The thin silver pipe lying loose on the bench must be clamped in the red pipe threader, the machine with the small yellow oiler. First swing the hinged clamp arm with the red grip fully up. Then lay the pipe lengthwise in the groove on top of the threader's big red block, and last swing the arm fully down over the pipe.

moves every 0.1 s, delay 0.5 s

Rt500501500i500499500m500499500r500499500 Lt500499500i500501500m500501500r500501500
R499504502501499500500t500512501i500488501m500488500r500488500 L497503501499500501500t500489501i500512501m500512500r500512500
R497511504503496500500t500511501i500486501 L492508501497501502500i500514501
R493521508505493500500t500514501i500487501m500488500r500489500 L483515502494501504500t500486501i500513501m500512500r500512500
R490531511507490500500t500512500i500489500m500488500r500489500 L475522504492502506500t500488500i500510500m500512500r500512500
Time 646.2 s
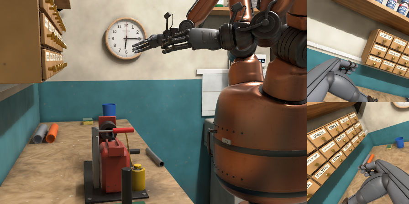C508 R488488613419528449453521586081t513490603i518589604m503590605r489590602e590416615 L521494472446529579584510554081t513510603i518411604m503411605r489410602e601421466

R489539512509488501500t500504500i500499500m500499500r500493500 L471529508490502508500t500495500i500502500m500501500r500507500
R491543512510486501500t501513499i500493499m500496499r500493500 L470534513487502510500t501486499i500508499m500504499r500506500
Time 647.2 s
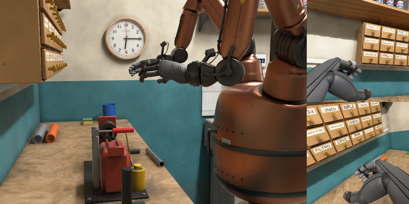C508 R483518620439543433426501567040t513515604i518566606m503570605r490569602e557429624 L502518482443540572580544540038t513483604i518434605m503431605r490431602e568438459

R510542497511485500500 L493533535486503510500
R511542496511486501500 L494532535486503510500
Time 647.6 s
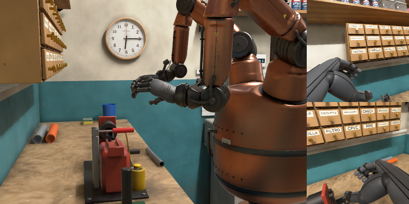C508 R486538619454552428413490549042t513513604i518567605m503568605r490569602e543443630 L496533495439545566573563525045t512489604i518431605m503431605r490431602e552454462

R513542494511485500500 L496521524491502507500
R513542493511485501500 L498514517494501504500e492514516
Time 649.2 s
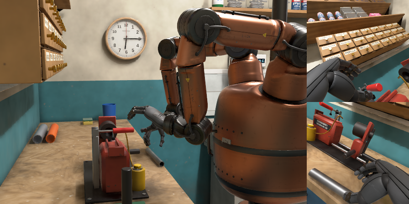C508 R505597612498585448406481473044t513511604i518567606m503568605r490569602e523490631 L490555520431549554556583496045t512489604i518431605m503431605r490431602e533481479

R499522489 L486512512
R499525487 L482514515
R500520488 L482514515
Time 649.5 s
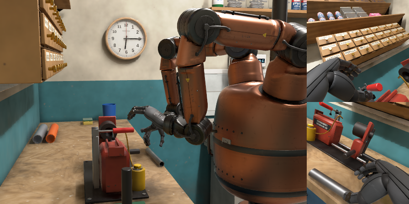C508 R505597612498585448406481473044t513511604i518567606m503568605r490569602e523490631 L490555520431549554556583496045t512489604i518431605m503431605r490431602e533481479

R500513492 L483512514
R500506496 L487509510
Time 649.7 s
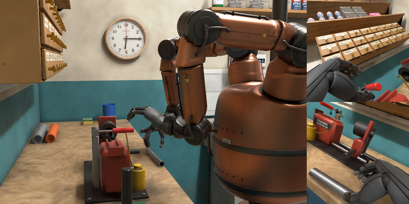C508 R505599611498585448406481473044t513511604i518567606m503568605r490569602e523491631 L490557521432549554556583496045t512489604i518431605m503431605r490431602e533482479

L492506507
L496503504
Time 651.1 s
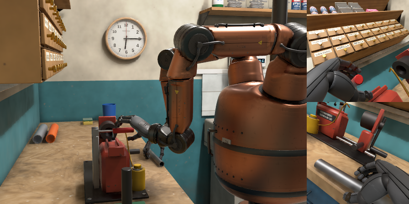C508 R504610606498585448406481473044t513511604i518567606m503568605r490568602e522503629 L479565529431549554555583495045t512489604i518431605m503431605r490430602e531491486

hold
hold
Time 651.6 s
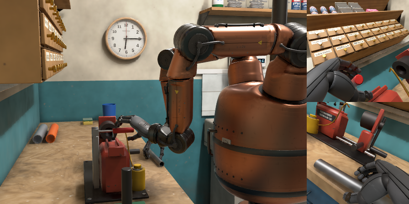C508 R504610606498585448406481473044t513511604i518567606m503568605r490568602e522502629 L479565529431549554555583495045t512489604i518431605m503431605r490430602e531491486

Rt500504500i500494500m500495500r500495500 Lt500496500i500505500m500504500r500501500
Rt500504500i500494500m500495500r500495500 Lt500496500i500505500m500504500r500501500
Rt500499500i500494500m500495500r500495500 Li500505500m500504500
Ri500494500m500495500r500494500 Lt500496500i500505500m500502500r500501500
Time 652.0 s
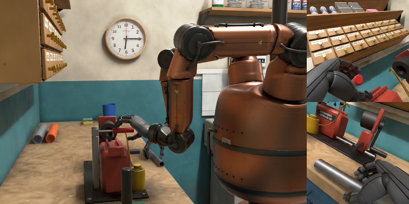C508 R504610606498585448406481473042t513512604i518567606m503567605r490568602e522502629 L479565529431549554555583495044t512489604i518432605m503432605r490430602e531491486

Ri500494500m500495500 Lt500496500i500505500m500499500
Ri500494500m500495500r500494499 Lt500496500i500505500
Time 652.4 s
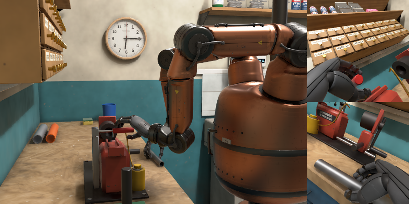C508 R504610606498585448406481473031t513516604i518559606m503560605r490564603e522502629 L479565529431549554555583495032t512483604i518439605m503438605r490429602e531491486

Rm500495500r500495500 Lt500496500i500505500
Rt500502500m500499500r500493500 Lt500497500i500505500r500501500
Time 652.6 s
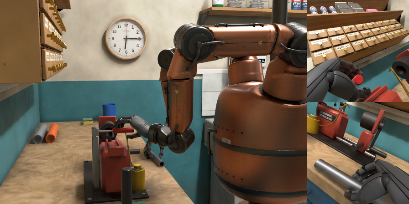C508 R504610606498585448406481473028t513516604i518556606m503557605r490563603e522502629 L479565529431549554555583495029t512481604i518442605m503439605r489429602e531491486

R501502500t500510498i500495499m500498498r500487500 Lt500497500i500505500
Rt501519496i500490497m500496497 Lt500496500i500506500
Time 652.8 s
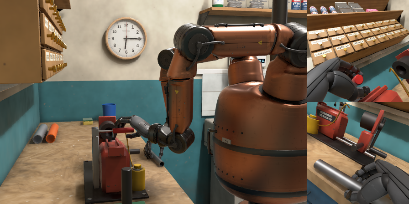C508 R504610606497585448406481473026t513515604i518553606m503554605r490561603e522502629 L479565529431549554555583495025t512479604i518445605m504438605r490429602e531491486

Rt502523494i499489496m500495497 Li500506500
Ri499490497m500493497 Lt501496499i500503499m500502500
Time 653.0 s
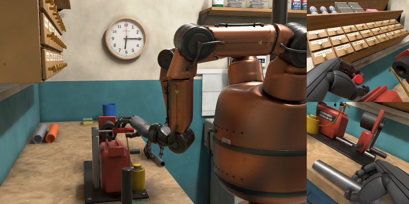C508 R504610605497585448406481473024t513515604i518553605m503551606r490560602e522502629 L479565529431549554555583495021t512477604i518448605m503438605r490429602e531491486

Rt502520494i499488496m501491496r500490498 Lt501488495i499506496m500504499r500502500
Lt502481492i499512493m500506498r500503500
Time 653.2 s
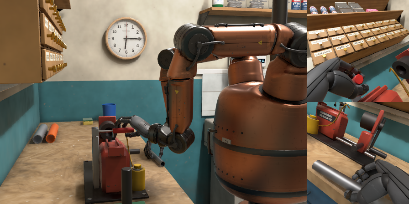C508 R504610606497585448406480473024t513515604i518553605m503550606r490559603e522502629 L479565529431549554555583495018t513475604i518451605m503437605r490429602e531491486

R504504500500500498500m501490496r500490498 Lr500504500
Li499507496m500507498r500505500
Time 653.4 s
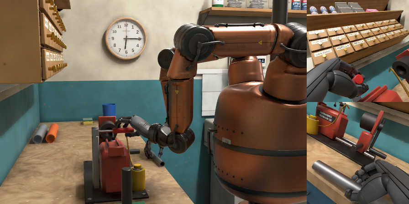C508 R504609605497585448406480473020t513518604i518551604m503550605r490556604e522502629 L479565529431549554555583495015t512473605i518454606m503437605r490429602e531491486

Li499505498
Lt503487496r500506500
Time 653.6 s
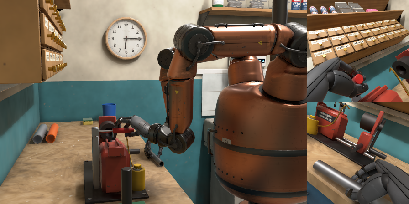C508 R503609605496585448406480473019t513519604i518551604m503551605r490555604e522502629 L479565529431549554555583496014t512473605i518455606m504437605r490429602e531491486

hold
hold
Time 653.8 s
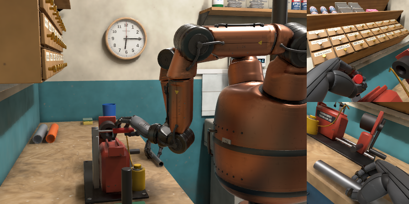C508 R503609605496585448406479473018t513520604i517551605m504550605r490555604e522502629 L479565529431549554555583495007t512468602i517459604m504439605r490429602e531492486

R503503500 L500494499500500497500t504487495
R502502500 L499489499501500494500
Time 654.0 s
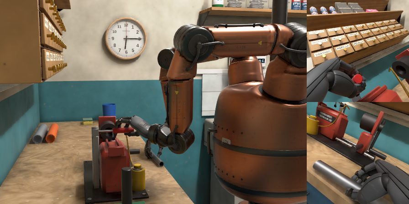C508 R503609605496585448406479472018t513519604i517550605m503550606r489554605e522502629 L479565530431548554555583495004t512467602i517460603m504440604r490429602e531492486

L498481499502499491500r500505499
R502501500 L496472498503499488500t505484494i500503499m500504499
R503500500 L493465497504500486500t504481493i500505498r500503500
R501499499t501521494r500494497 L489467497504500483500t502485494r500503500
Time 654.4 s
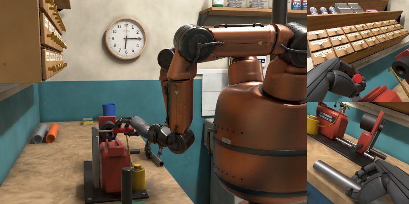C508 R503609605496585448406479472018t513519604i517550605m503550606r489554605e522502629 L479565530431548554555584495005t512467602i517459603m504440604r490429602e531492486

R498497499 L485471496504500482500t502488496i499510495m500503499r500503500
R496495499 L481473495503500483500t502489496i498511495m500503499
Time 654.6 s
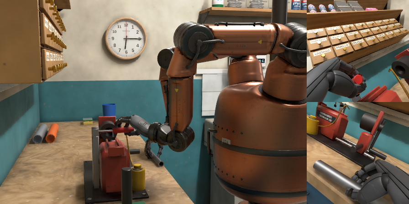C508 R503609605497585448406480472018t513519604i517550605m503550606r489553604e522502629 L479564530433551554558581495006t511469603i517460603m504441604r490430602e531489485

R495493498r501498499 L478475494503500483500t502488496r500502500
R495493498 L476478494504500483500r500502500
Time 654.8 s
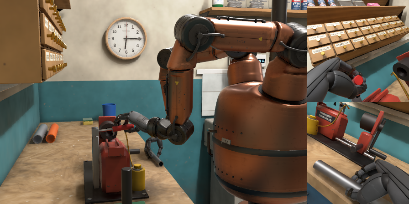C508 R503609605497586448406480472018t513519604i517550605m503550606r489550604e522501629 L478560529437555555564577498004t512468602i517461603m504443604r490433602e532482484

R494492499 L473482493504500483500t503487495m500501500r500502500
R494492499 L471486492504500483500t504486494i500511494m500501500r500502500
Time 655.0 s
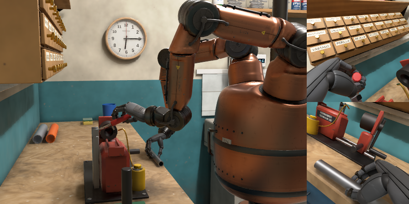C508 R504609605498586448406481473018t514519604i517550605m503549605r489548603e522501629 L476553529444560557573569500001t512465602i519460604m504443604r490434602e534473483

R495493498r500499499 L471490491503500484500i500511495r500502500e502500493
R495494498 L472493491503500486500r500502500e500506491
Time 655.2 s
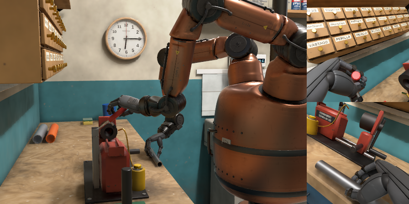C508 R503608605498585448406481473018t514519604i517550605m503549605r489547602e522500629 L473548528452565559581559501000t512465602i520462603m504445604r490436602e537464482

R496494499 L478496492502500489500r500502500
R497495500 L484498493501499492500i498511494r500502500
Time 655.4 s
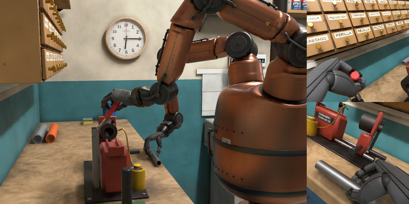C508 R502607605498585448406481473018t514519604i517550605m503549605r490547602e521499628 L468544528460569561588548503000t511466603i516461604m504446603r490437602e539459482

L492499494501499496500t502486495
L497500496r500502500
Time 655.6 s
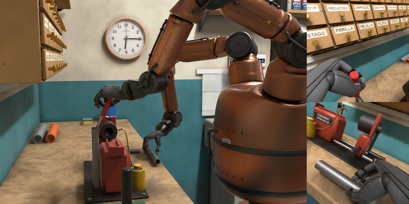C508 R501605605498585448406481473018t514519604i517550605m503549605r490547602e521498628 L462541526469571563593537504000t511466603i516461604m504447603r490439602e541457480

Rt499522493r500499500 Lm500501500
Li498512495
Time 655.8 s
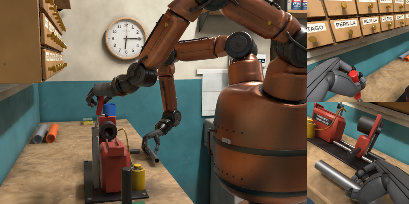C508 R500604604498585448406481473018t514519604i517550605m503549605r490548602e521496628 L457539525477573565596526504000t512466602i518461604m504447603r490440602e540458479

L500500499500500500500t502485494r500502500
Li498513494
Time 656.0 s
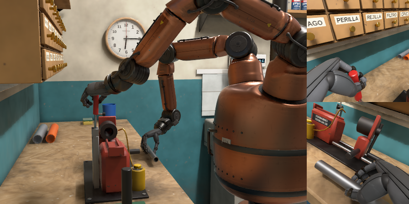C508 R499603604498585448406481473018t514519604i517550605m503549605r489548602e520496627 L454539524482573565598520505000t512466603i518461604m504447603r490441602e540460477

Lt501485494i498514493
Lr500502500
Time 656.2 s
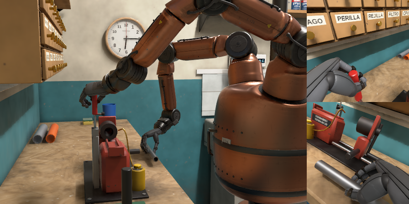C508 R499603604498585448406481473018t514519604i517550605m503549605r489548602e520495627 L453539524482573566598519505000t512466603i518461604m504447603r490442602e540461476

R500498499 Lt501487495i499511494r500501500
R499492497500500501500 Lt501494498i499504498
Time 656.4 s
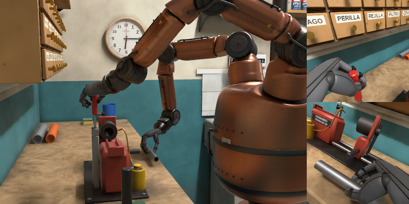C508 R499603604498585448406481473018t513519604i517550604m503549605r489549603e520495627 L453539524482573566598519505000t512466603i518460604m504448603r490443602e540461476

R498485495 Lt501501500i500499500m500499500r500498500
R497475491499499502500 Lt501503500i501496501m500497500r500496500
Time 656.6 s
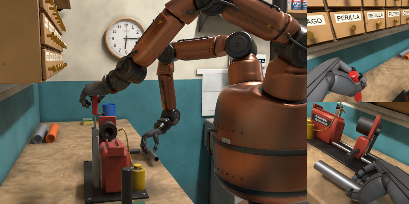C508 R499603604498585448406481473018t513519604i517550604m503549605r489549603e520495627 L453539525483573566598518505000t512467603i518460605m504448603r490444602e540461476

R495465487499499503500 Lt500505500i501494501m500495500r500494500
R494458484499499504500 Lt500513500i501480500m500488501r500490500
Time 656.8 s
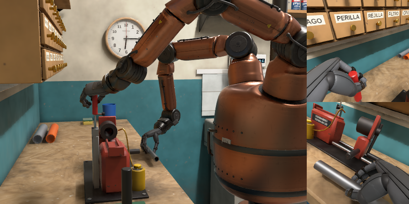C508 R499603604498585448406481473018t513519604i517550604m503549605r489549603e520495627 L453539525483573566598518505000t512467603i517461604m504448603r490445602e540461476

R494454483499499504500 Lt500516501m500491502r500493500
R494453483498499504500 Li500486500m500497502r500498500
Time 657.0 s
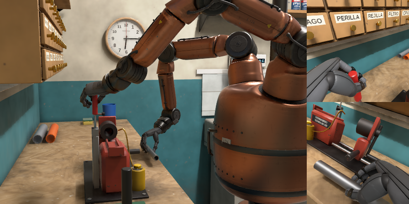C508 R498601604497585448406480473018t513519604i517550604m503549605r489549603e520494627 L453539525483573566598518505001t511467603i517460604m504448603r490445601e540461476

R494453483498499505500 Lt500505501r500502500
R493453482498499505500 Lt500499500m500502500
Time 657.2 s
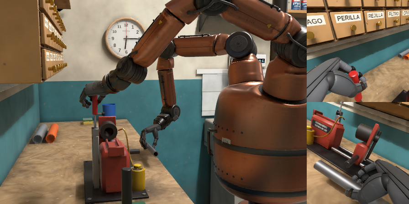C508 R498595601496585447406478472018t513519604i517550604m503549605r489549603e520490627 L453539524483573566598518506005t513470603i517458605m504446603r490443602e540461476

R492454481498499505500e509463487 Lt500498500i500499500
R490459475498499505500e508468485
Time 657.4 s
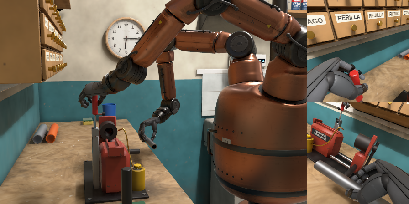C508 R496586598494584447407476472018t513519604i517550604m503549605r489549603e520482626 L453539524482573566598519506020t512476604i518448605m504440604r490437602e540461476

R488465469498499504500 Lm500499500
R485477463498499504500
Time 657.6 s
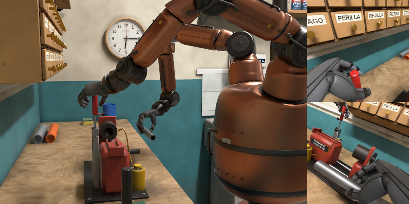C508 R495576594492583446408472472018t513519604i517550604m503549605r489549603e521473624 L453539524482573566598519506033t513484604i518440605m504438605r490436602e540461476

R482489457498499504500
R480496454
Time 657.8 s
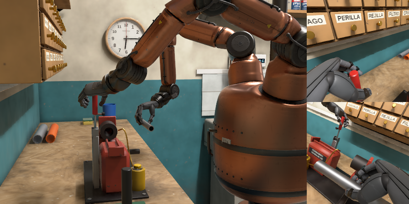C508 R493566590489582444409468472018t513519604i517550604m503549605r489549603e524464623 L453539524482573566598519505032t513484604i518439605m504439605r490437602e540461476

R480497454500500500500
R481498455501500498500
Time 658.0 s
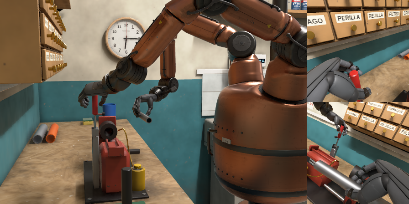C508 R490558584486581443411465472018t513519604i517550604m503549605r489549603e525457619 L453539524482573566598519505032t513483604i518439605m504439605r490437602e540461476

R481498455501501496500
R481500454501501495500
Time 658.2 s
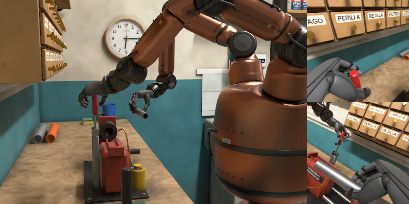C508 R487554576484580442412462471018t513519604i517550604m503549605r489549603e526453616 L453539524482573566598519505032t513483604i518438605m504438605r490438602e540461476

R480503455501501495500e492504467
R482509459501501496500
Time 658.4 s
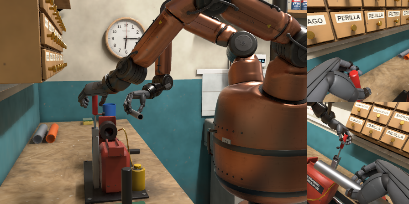C508 R482553566484579441413461471018t513519604i517550604m503549605r489549603e523454611 L453539524482573566598519505032t513483604i518438605m504438605r490438602e540461476

R485514465501501497500
R490515475501500498500
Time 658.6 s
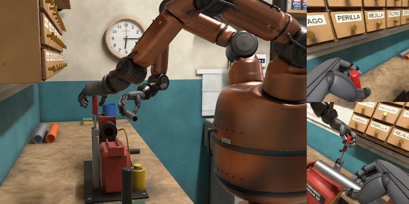C508 R478553556486580442412463471018t513519604i517550604m503549605r489549603e522454605 L453539524482573566598519505032t513483604i518438605m504438605r490438602e540461476

R494511485501500498500
R497506493
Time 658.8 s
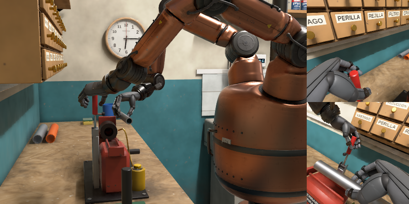C508 R474554546488581442410467471018t513519604i517550604m503549605r489549603e520454599 L453539524482573566598519505032t513483604i518438605m504438605r490438602e540461476

hold
hold
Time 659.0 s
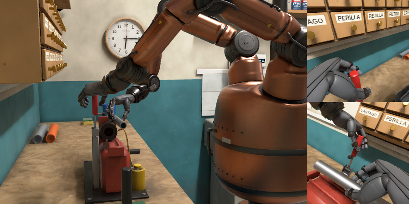C508 R470557537491582443409470472018t513519604i517550604m503549605r489549603e518456592 L453539524482573566598519505032t513483604i518438605m504438605r490438602e540461476

hold
hold
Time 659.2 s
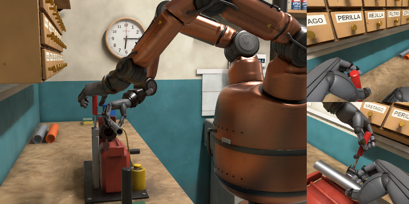C508 R468560532492582444408472471018t512519604i517550604m503549605r489549603e516460588 L453539524482573566598519505032t513483604i518438605m504438605r490438602e540461476

hold
L501499500
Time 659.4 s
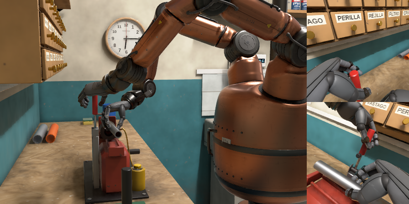C508 R468561531493583444408473471018t512519604i517550604m503549605r489549603e515462586 L453539524482573566598519505032t513483604i518438605m504438605r490438602e540461476

R501498501
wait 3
R500505501500501502500
R500512502500502503500
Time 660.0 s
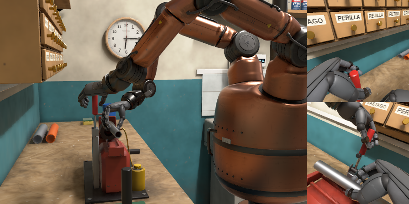C508 R468561531493583444408472472018t512519604i517550604m503549605r489549603e515462586 L453539524482573566598519505032t513483604i518438605m504438605r490438602e540461476

R500517502500503504500
R500518501500502504500
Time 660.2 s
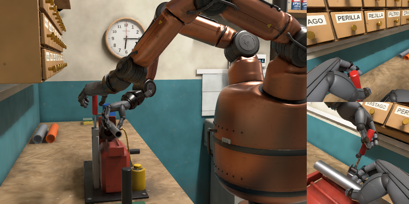C508 R468561531492583444408472472018t512519604i517550604m503549605r489549603e516462586 L453539524482573566598519505032t513483604i518438605m504438605r490438602e540461476

R501514501500501502500
R501508501
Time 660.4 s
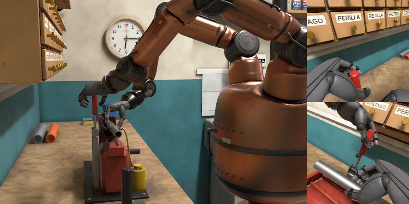C508 R468561531492582444408472472018t512519604i517550604m503549605r489549603e516462586 L453539524482573566598519505032t513483604i518438605m504438605r490438602e540461476

R500503500m500491495r500499500
hold
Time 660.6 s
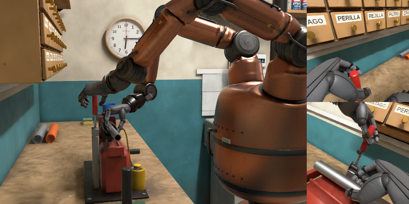C508 R467565532489582444408470473018t512519604i517550604m503549605r489549603e515464586 L453539524482573566598519505032t513483604i518438605m504438605r490438602e540461476

hold
L500500500
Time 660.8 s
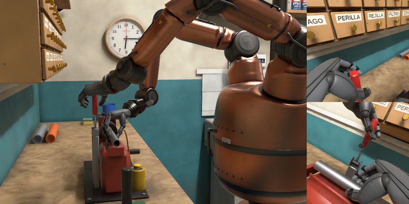C508 R467569532486582444409467475018t512519604i517549604m503549605r489549603e513468584 L453539524482573566598519505032t513483604i518438605m504438605r490438602e540461476

R500499500
hold
